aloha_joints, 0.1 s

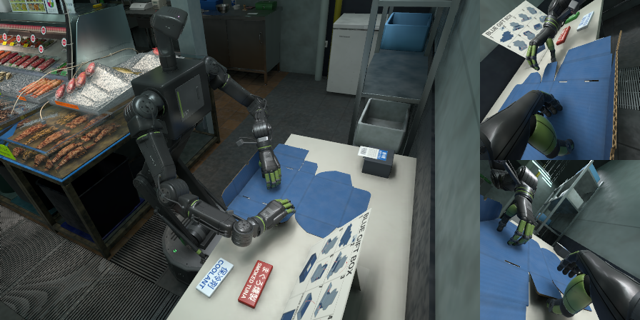R joints 36 24 -16 51 105 -74 -91, 572 -169 40, 20 59 -78, 25 74 62, 56, tips 15 11 124, 21 82 125, 4 83 125, -12 83 122, -27 85 109. L joints 39 27 -62 106 35 -65 19, 434 6 18, 0 1 -100, -69 73 0, 60, tips 15 -9 124, 21 -84 125, 3 -84 125, -13 -85 122, -27 -87 110. Torso joints 438. Base. Camera 849 -871 870, -42 68 -60, 88 48 -7
[0.680, 0.468, -1.085, 1.854, 0.618, -1.138, 0.330, 0.62, 0.015, -0.009, 0.124, 0.021, -0.084, 0.125, 0.003, -0.084, 0.125, -0.013, -0.085, 0.122, -0.027, -0.087, 0.110, 0.637, 0.411, -0.281, 0.895, 1.825, -1.285, -1.584, 0.59, 0.015, 0.011, 0.124, 0.021, 0.082, 0.125, 0.004, 0.083, 0.125, -0.012, 0.083, 0.122, -0.027, 0.085, 0.109, 0.438, 0.000, 0.000, 0.000]

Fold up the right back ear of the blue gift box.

[0.664, 0.464, -1.095, 1.821, 0.607, -1.108, 0.317, 0.62, 0.015, -0.009, 0.124, 0.021, -0.084, 0.126, 0.004, -0.085, 0.125, -0.013, -0.085, 0.122, -0.027, -0.087, 0.110, 0.642, 0.409, -0.282, 0.885, 1.825, -1.287, -1.587, 0.58, 0.015, 0.011, 0.124, 0.021, 0.083, 0.125, 0.004, 0.083, 0.125, -0.012, 0.083, 0.122, -0.027, 0.085, 0.109, 0.438, 0.000, 0.000, 0.000]
